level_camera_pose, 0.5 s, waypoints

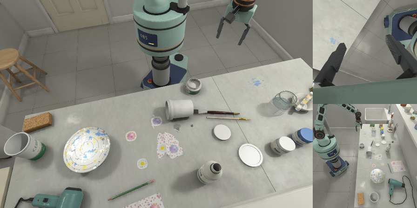R 279 420 566, 0 100 0, -85 0 53, 80. Camera 665, -3 85 53, 100 4 0
R570605392500600500415500553080

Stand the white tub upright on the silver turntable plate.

R570609392
